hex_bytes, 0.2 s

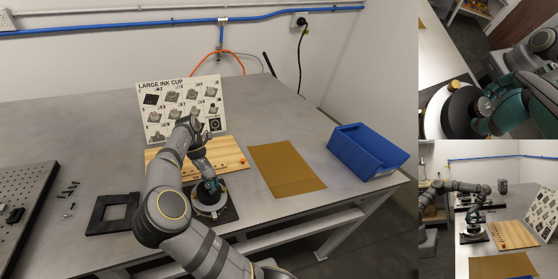R -2 552 409, -1 100 0, 54 0 -84, 36, tips 12 16 104, 20 64 105, 5 64 105. Base. Camera 660, 0 65 76, 100 0 0

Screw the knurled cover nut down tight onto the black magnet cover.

8018067FC80580A4398C2800800800800800800800800800800800800
